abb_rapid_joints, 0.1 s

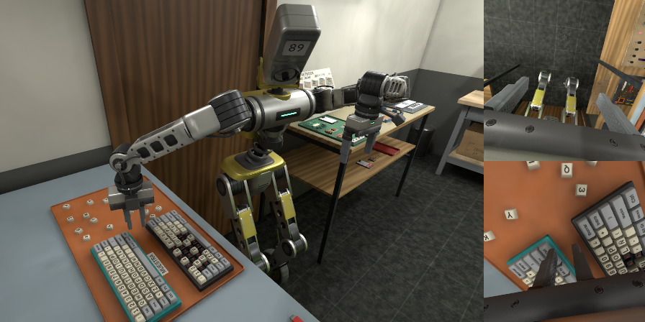R joints 118 25 100 109 71 62 66, 142 -583 63, 0 0 -100, 24 97 0, 25. L joints 111 16 -84 91 -69 101 -102, 398 13 243, 0 0 -100, 0 -100 0, 110. Torso joints 379. Base. Camera 822 -720 619, -71 52 -47, 57 82 4
T_ROB_R: MoveAbsJ [118.0,25.3,100.2,109.1,71.2,62.0,66.4], vmax, fine, tool0;
T_ROB_R: g_MoveTo 25.0;
T_ROB_L: MoveAbsJ [110.8,15.9,-83.6,90.8,-69.4,101.2,-101.9], vmax, fine, tool0;
T_ROB_L: g_MoveTo 110.0;
Set_torso [378.7];
Set_base [0.0,0.0,0.0];

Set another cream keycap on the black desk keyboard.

T_ROB_R: MoveAbsJ [121.2,31.7,99.2,102.9,67.0,60.7,46.0], vmax, fine, tool0;
T_ROB_L: MoveAbsJ [110.7,16.0,-83.7,90.9,-69.5,101.1,-101.8], vmax, fine, tool0;
Set_torso [380.0];
Set_base [0.2,0.0,0.0];
